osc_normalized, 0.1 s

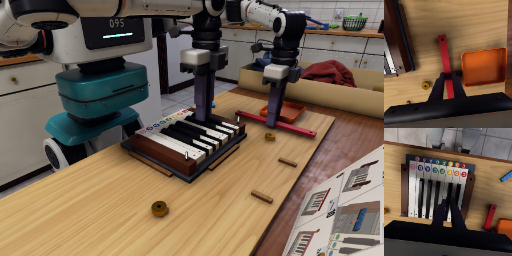R 441 20 890, -1 0 -100, 1 100 0, 17. L 561 203 840, 0 0 -100, 1 100 0, 21. Base. Camera 767 -443 1145, -55 70 -46, 79 62 0

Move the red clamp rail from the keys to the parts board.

[-0.001, 0.000, -0.033, 0.000, 0.000, 0.000, 0.74, -0.002, 0.000, -0.016, -0.001, 0.001, 0.004, 0.43, 0.000, 0.000, 0.000]
